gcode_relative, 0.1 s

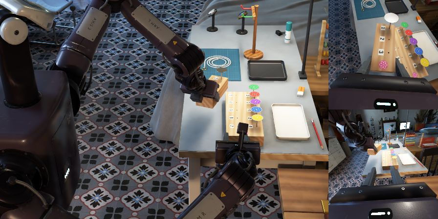R 533 226 190, 0 98 -22, 100 0 0, 40. L 449 532 136, 24 65 -73, 94 -34 1, 60. Camera 468 -921 1014, -9 84 -54, 100 9 -4

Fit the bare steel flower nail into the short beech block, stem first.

T2 G91 G1 X0.7 Y6.7 Z-6.7 A0.1 B-0.1 C3.8 S49.8
